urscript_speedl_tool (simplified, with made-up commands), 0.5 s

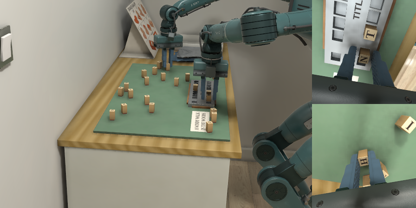R 57 527 1807, 0 100 -2, -94 -1 -33, 15. L 187 524 1428, 0 100 -1, 99 0 -12, 27. Base. Camera 562, 1 36 93, 100 -2 0

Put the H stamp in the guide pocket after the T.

right: speedl(in_tool([0.004, -0.001, -0.043, 0.00, 0.00, 0.00]), a=5)
right: rq_move(229)
left: speedl(in_tool([-0.003, -0.005, -0.041, 0.01, 0.02, -0.03]), a=5)
left: rq_move(193)
set_base([0.000, 0.000, 0.000])
